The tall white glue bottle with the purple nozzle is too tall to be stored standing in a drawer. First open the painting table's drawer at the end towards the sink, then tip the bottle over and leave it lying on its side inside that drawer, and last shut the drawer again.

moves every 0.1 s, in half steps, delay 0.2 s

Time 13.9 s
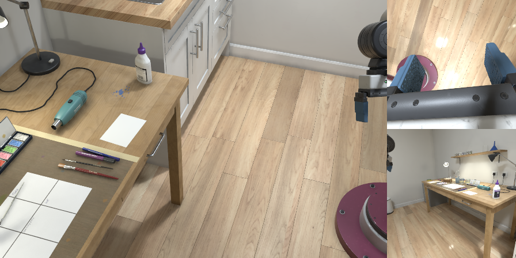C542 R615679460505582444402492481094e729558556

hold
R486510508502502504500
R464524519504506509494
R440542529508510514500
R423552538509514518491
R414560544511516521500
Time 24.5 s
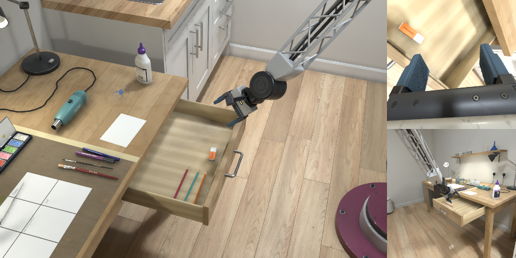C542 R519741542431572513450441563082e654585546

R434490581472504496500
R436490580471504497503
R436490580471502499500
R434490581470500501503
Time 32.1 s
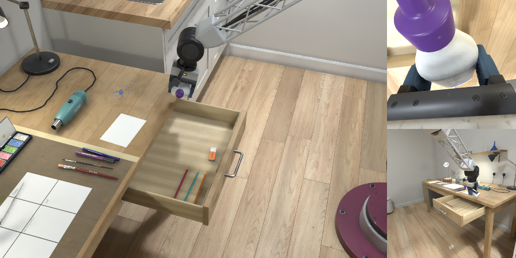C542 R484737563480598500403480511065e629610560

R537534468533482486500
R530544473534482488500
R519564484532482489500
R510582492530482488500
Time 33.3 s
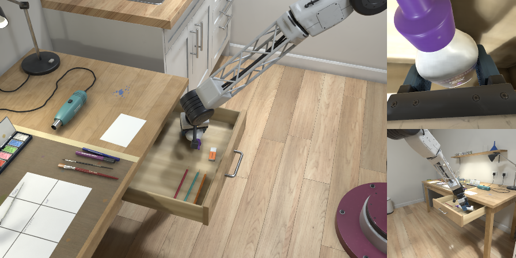C542 R494775554492591541402500480065e618628545

hold
hold
hold
R500504500
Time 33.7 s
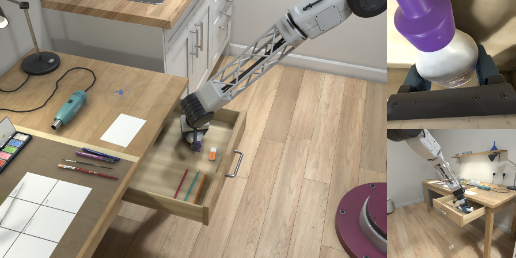C542 R494777554492591541402500480065e617630545

R500508500
R500510500
R500510500
R500512500
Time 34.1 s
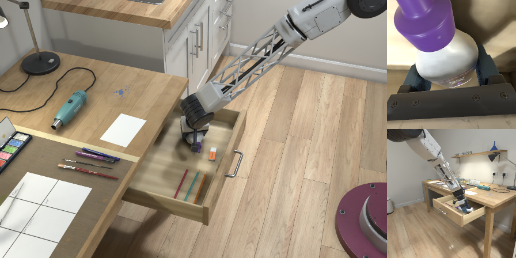C542 R494778554492591541402500480065e616630545

R500512500e500514500
R500510500
R502498499
hold
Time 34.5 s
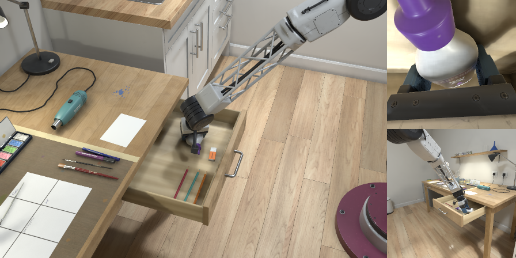C542 R494780554491591541402500480065e616632545

hold
hold
hold
hold
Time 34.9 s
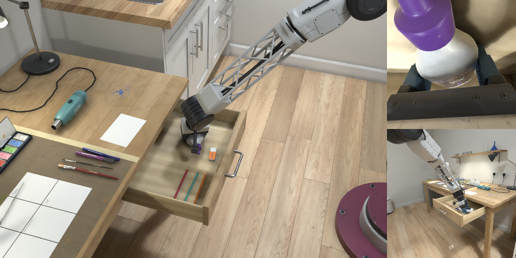C542 R494780554492591541402500480065e616632545

R500500500500500500519
hold
hold
hold
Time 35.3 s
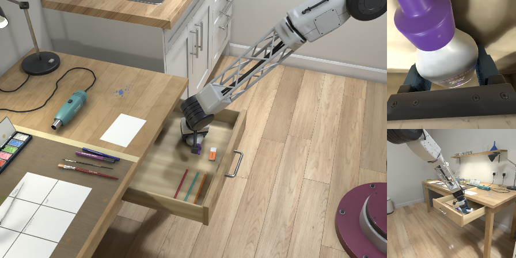C542 R494780554492591541402500480065e616632545

hold
hold
hold
hold
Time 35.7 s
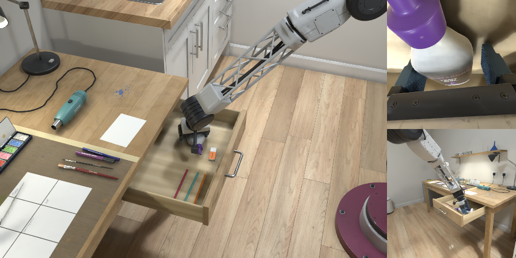C542 R494780554492591541402500480084e616632545

hold
hold
R500472500
R498442501498500501500
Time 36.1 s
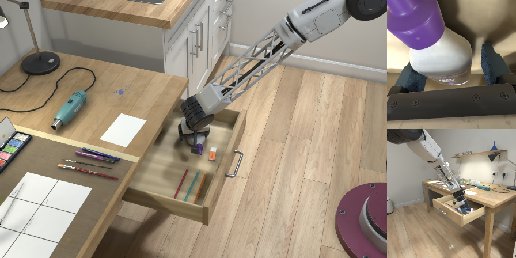C542 R494780554492591541402500480084e616632545

R496414500492500507500
R500408496486500512500
R503410490480498519500
R512428482475498523494
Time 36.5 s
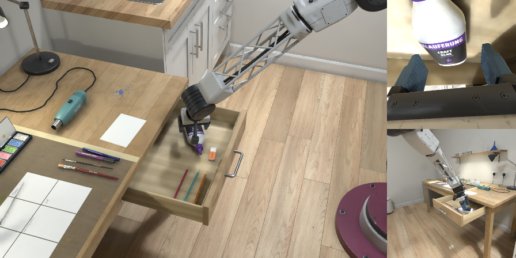C542 R494767554488592538402496480084e621625546

R521450472471498525500
R531468464471498525490
R540482460471500525500
R545486456471500525494
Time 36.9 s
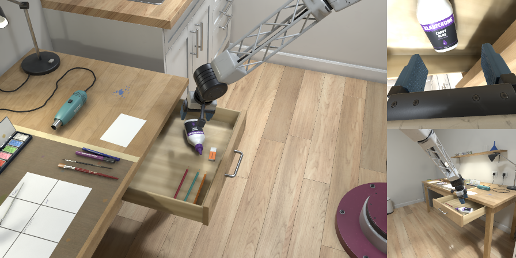C542 R497753549472594520405476481079e634612549

R549492452472500527500
R551494449475500528494
R552498448477502529500
R552496448477504529494
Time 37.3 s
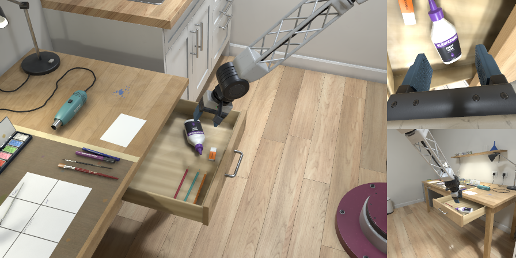C542 R507750539454589502412454489062e647605549

R547496457482504525500
R537496463488504522500e526480489
R535498469490506519500e515480489
R538496465491508521494e520484485
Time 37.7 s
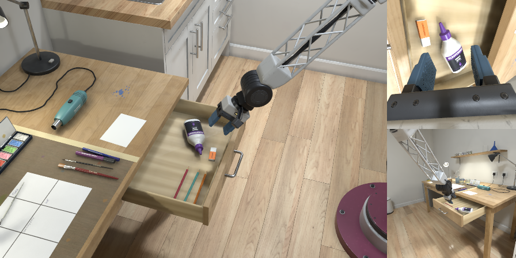C542 R517749530437577492422437498055e658601548

R548492454492510527500
R558494446494512533493
R562496446495514535500
R561504449498516533495
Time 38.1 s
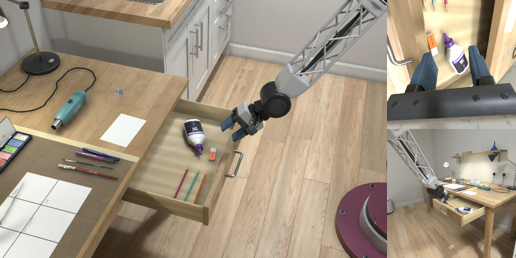C542 R526748521424564492435424507044e663597545

R558510452505520533500
R554528458508522531496
R547552468512524525500
R533574480515526522500
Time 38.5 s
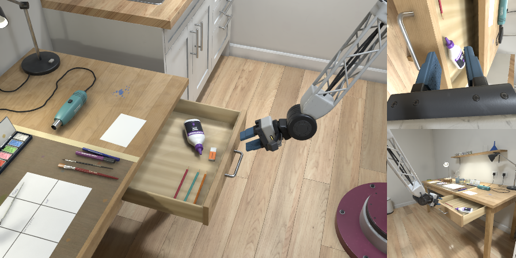C542 R537748511411546501454412513037e668597538

R514588492516526517500
R497590503513522512500
R474570511509514507500
R459546515506508504500
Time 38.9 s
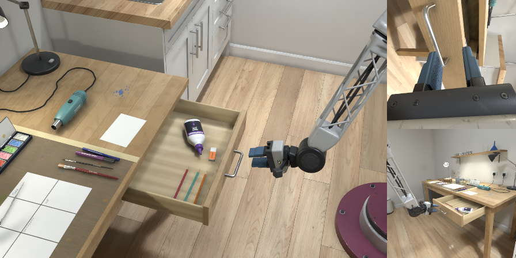C542 R544762507407531522471405511033e659609526

R454528514
R458516513
R461512511
R471508509
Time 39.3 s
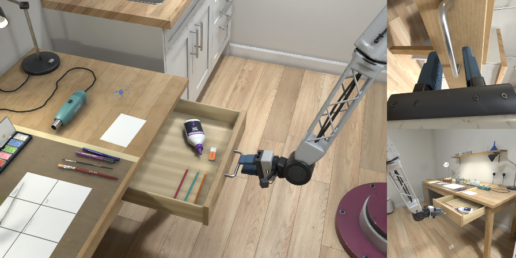C542 R536774510408526530475403508033e648621522

R487504505
hold
R500498500500500500466
R500500500
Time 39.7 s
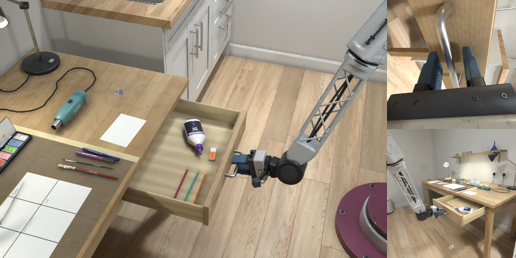C542 R531775512408526530475403508033e644623523

hold
hold
hold
hold
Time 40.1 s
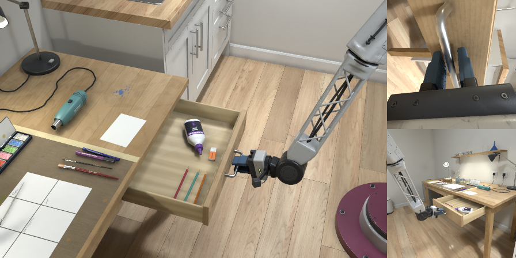C542 R531775512408526530475403508021e644623523

hold
hold
R477500507
R452500515
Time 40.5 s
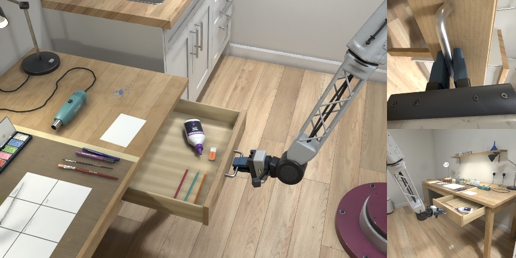C542 R531775512408526530475403508010e644623523

R426500524
R412500527
R404500530
R404500530
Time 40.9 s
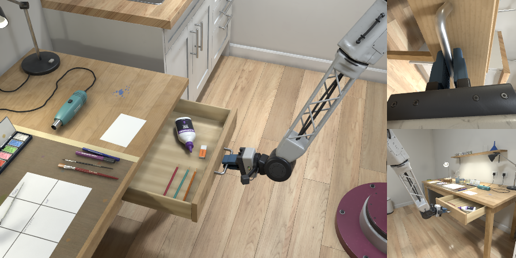C542 R522775515408526530475403508010e640625525

R404500529
R404500529
R404500529
R404500529
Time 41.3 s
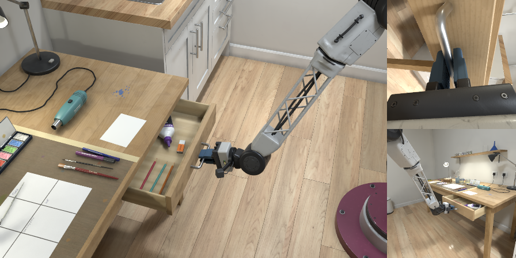C542 R502775521408526530475403508010e629630529

R404500529
R404500529
R412500527
R423500523
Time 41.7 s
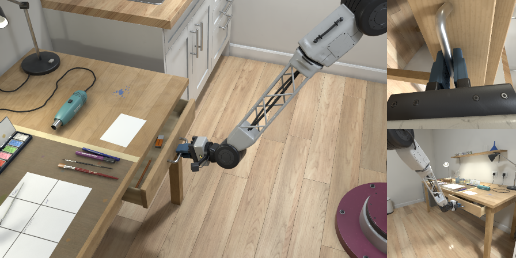C542 R479775529408526530475403508010e619637533

R440500518
R457500511
R473500507
R484500504
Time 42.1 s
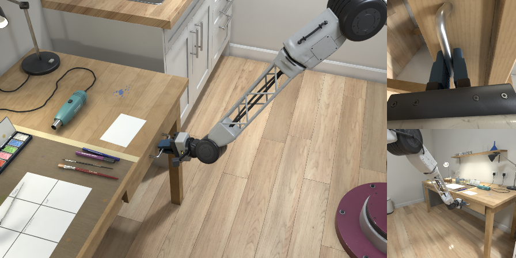C542 R464775534408526530475403508010e611643536

R490500502
R492500501
R494500500500500500500
R496500500
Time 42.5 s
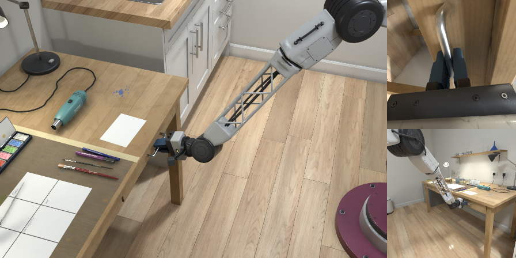C542 R461775535408526530475403508010e609645537

R496500500
R496500500
R494500500
hold
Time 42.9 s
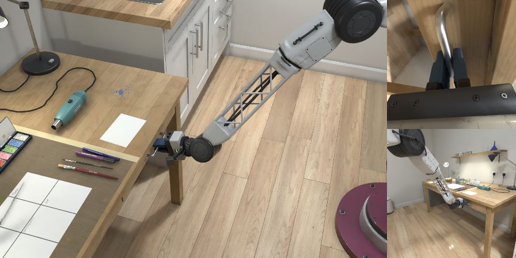C542 R460775535408526530475403508010e609645537

R496500500
R494500500
hold
hold
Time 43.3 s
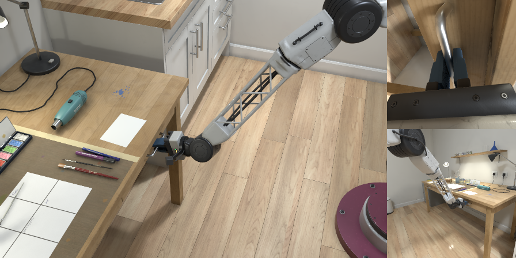C542 R460775535408526530475403508010e608645537

R500500500
hold
hold
hold
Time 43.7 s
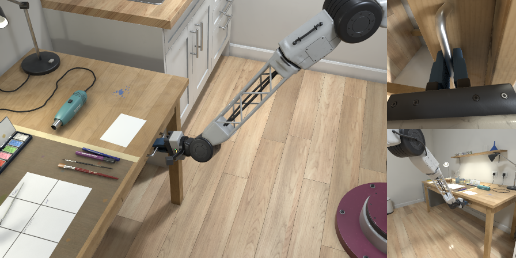C542 R460775535408526530475403508010e608645537

R500500500500500500530
hold
hold
hold
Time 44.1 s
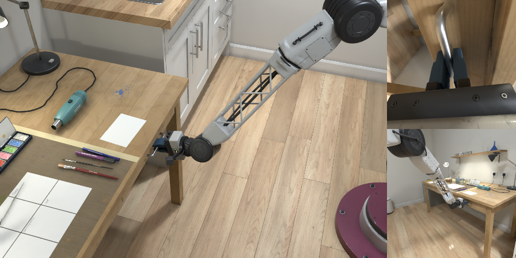C542 R460775535408526530475403508010e608645537

hold
hold
hold
hold
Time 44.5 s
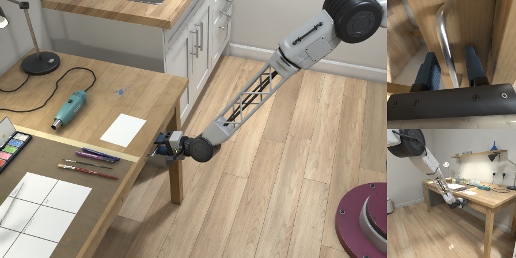C542 R460775535408526530475403508040e608645537

R507498497
R525492492
R545482484500500500514
R564472478
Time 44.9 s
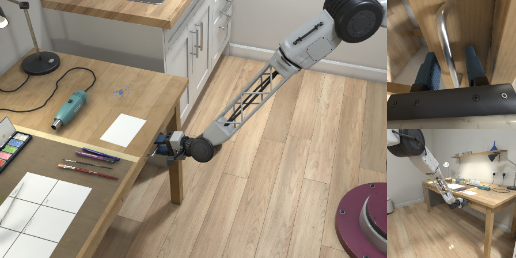C542 R461775535408526530475403508040e609645537

R574464476500500500540
R569458478500500500540
R553460483500500500538
R539470489
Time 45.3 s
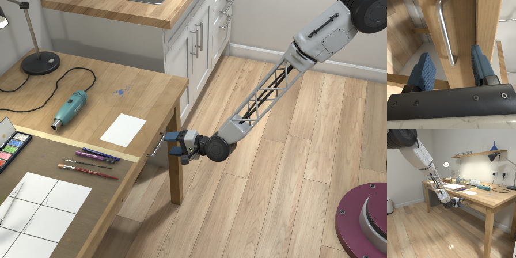C542 R475768530408526530475403508063e617636535

R525480492
hold
hold
R500500500
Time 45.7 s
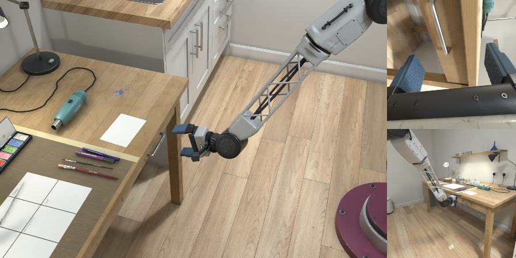C542 R482762528408526530475403508094e624628534

hold
hold
hold
hold
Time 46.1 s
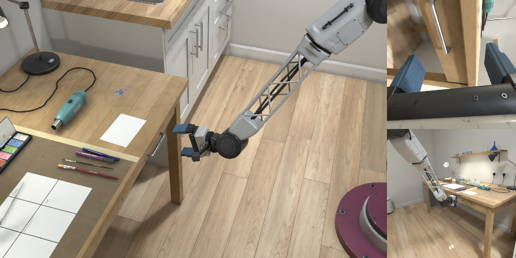C542 R482762528408526530475403508094e624628534

hold
hold
hold
hold
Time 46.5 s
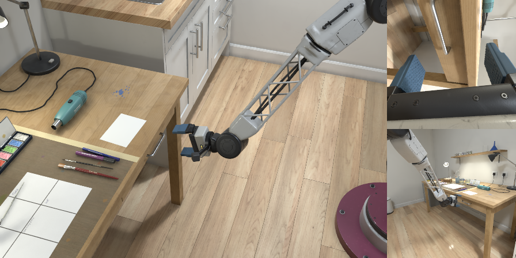C542 R482762528408526530475403508094e624628534

hold
hold
hold
hold
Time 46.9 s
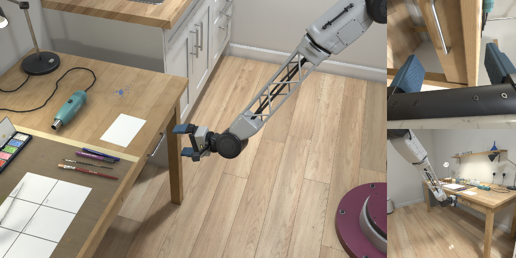C542 R482762528408526530475403508094e624628534

hold
hold
hold
hold
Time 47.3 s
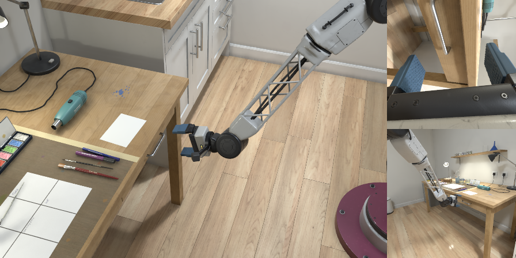C542 R482762528408526530475403508094e624628534

done
